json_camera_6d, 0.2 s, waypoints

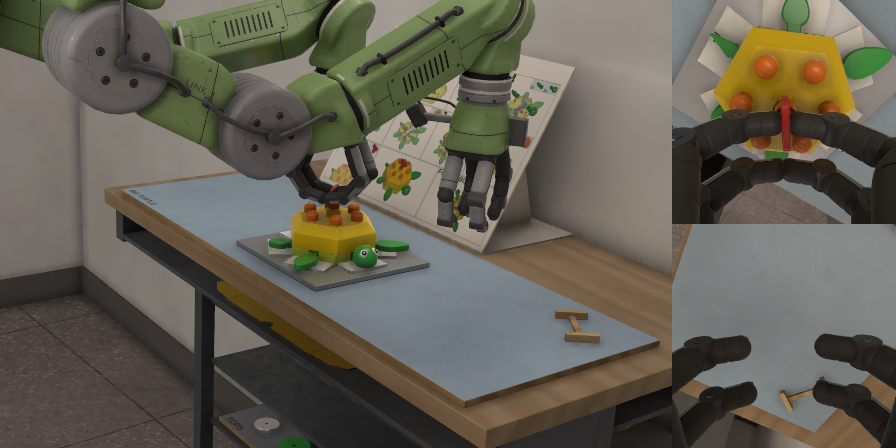R 161 1 1276, -5 95 31, 38 -27 88, 40, tips 19 -28 131, 18 28 131, -18 28 131, -18 -28 131. L -9 -29 1456, -5 95 31, 94 15 -29, 0, tips 19 9 130, 18 -8 130, -18 -6 129, -18 6 129. Base. Camera 522, 5 -95 -31
{"right": {"position": [0.161, 0.001, 1.276], "rotation": [-0.923, -0.164, 0.348, 0.382, -0.271, 0.884], "gripper": 0.040, "thumb": [0.019, -0.028, 0.131], "index": [0.018, 0.028, 0.131], "middle": [-0.018, 0.028, 0.131], "ring": [-0.018, -0.028, 0.131]}, "left": {"position": [-0.009, -0.029, 1.456], "rotation": [0.324, -0.282, 0.903, 0.945, 0.147, -0.293], "gripper": 0.000, "thumb": [0.019, 0.009, 0.130], "index": [0.018, -0.008, 0.130], "middle": [-0.018, -0.006, 0.129], "ring": [-0.018, 0.006, 0.129]}, "base": [0.000, 0.000, 0.000]}

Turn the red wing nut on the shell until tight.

{"right": {"position": [0.161, 0.001, 1.276], "rotation": [-0.923, -0.163, 0.348, 0.381, -0.271, 0.884], "gripper": 0.040, "thumb": [0.019, -0.028, 0.131], "index": [0.018, 0.028, 0.131], "middle": [-0.018, 0.027, 0.131], "ring": [-0.018, -0.028, 0.131]}, "left": {"position": [-0.010, -0.030, 1.456], "rotation": [0.365, -0.274, 0.890, 0.930, 0.160, -0.332], "gripper": 0.001, "thumb": [0.019, 0.001, 0.125], "index": [0.018, 0.005, 0.122], "middle": [-0.018, 0.006, 0.122], "ring": [-0.018, -0.005, 0.122]}, "base": [0.000, 0.000, 0.000]}
